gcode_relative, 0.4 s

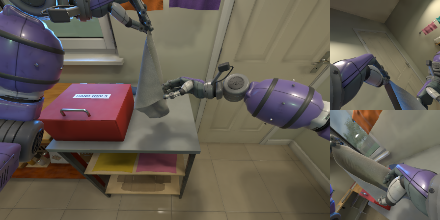R 532 1 1093, -29 93 -24, 96 27 -12, 40, tips 15 19 124, 21 74 125, 4 75 125, -12 75 121. L 567 51 1281, 37 -60 -71, -37 60 -71, 0, tips 14 -43 124, 22 -51 126, 2 -47 125, -13 -47 122. Base. Head 0 42. Camera 162 0 1343, 74 0 -67, 0 -100 0

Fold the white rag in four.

T1 G91 G1 X-5.1 Y9.7 Z-4.7 A0.0 B0.0 C0.0 S40.4
